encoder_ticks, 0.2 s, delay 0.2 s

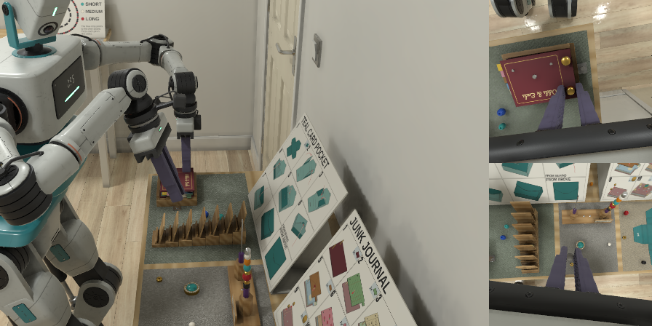R joints 88 58 -66 123 -97 101 63, 448 -243 230, 35 -1 -94, -2 -100 0, 14. L joints 79 47 -86 117 -98 90 -102, 396 182 62, 0 0 -100, -16 99 0, 22. Torso joints 341. Base. Camera 649 -1257 865, -5 88 -48, 100 7 2
3053,2703,1300,3446,944,3198,2764,14,2948,2585,1073,3375,930,3072,888,22,341,0,0,2048

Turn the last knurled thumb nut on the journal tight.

3053,2703,1300,3446,944,3198,2764,0,2934,2585,1089,3375,925,3082,1465,22,341,0,0,2048
